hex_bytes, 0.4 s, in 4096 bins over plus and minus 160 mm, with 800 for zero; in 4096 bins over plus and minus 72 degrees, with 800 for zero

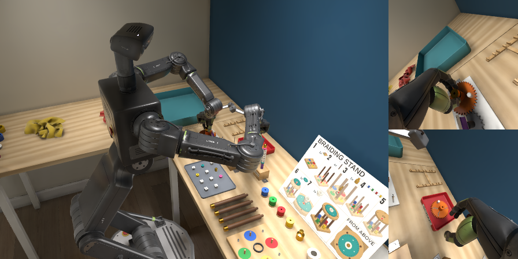R 282 847 1170, 0 100 0, 56 0 83, 40, tips 15 19 124, 23 74 126, 6 75 125, -10 40 66, -22 39 60. L 63 919 1352, -1 100 0, 36 0 -93, 17, tips 15 -30 124, 24 -62 125, 6 -61 124, -10 -42 57, -22 -41 51. Base. Camera 983, -1 57 82, 100 1 0

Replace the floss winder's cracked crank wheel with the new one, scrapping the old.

80380280180080080093B8008008008008008008008008008008008008008008007FA8048047EF801D9FFA7800800800800800800800800800800800800800800800800800800
